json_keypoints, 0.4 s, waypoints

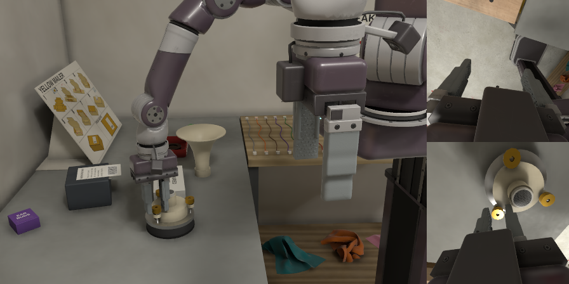R 481 -21 901, 1 1 -100, -95 -30 -1, 28. L 277 461 1195, -1 0 -100, 0 -100 0, 94. Base. Camera 429 900 1399, -8 -93 -36, -99 10 -3
{"right": {"points": [480.3, -21.8, 1020.8, 504.1, -13.8, 901.0, 458.7, -28.3, 900.5]}, "left": {"points": [277.6, 461.3, 1315.2, 276.7, 404.0, 1195.3, 276.7, 518.0, 1195.1]}, "base": [0.0, 0.0, 0.000]}

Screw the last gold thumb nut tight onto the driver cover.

{"right": {"points": [480.0, -22.7, 1020.0, 488.2, 1.2, 900.3, 473.9, -44.2, 899.7]}, "left": {"points": [277.4, 461.0, 1315.3, 276.7, 403.9, 1195.4, 276.7, 517.9, 1195.3]}, "base": [0.1, 0.0, 0.000]}
